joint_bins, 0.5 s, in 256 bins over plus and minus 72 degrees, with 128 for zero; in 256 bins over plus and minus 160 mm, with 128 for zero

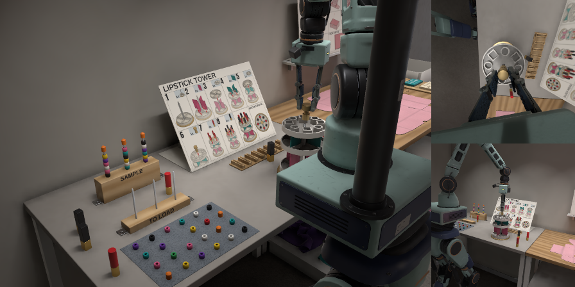R joints 44 15 6 120 -2 44 -147, 342 -247 979, 0 0 -100, 93 36 0, 28. Torso joints 371. Base. Camera -368 711 1408, 69 -58 -43, -65 -76 -3

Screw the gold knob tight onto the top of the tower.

126 130 128 127 126 128 130 1 128 128 128 128
